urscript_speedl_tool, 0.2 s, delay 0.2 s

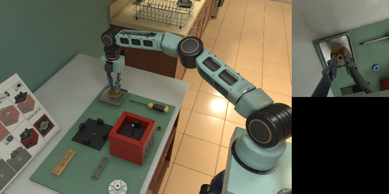R -121 777 922, 0 100 -1, 93 -1 -37, 21. Base. Camera 855, 3 67 74, 100 -5 0

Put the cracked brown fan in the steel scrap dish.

speedl(in_tool([0.000, 0.000, 0.000, 0.00, 0.00, 0.00]), a=5)
rq_move(255)
set_base([0.000, 0.000, 0.00])
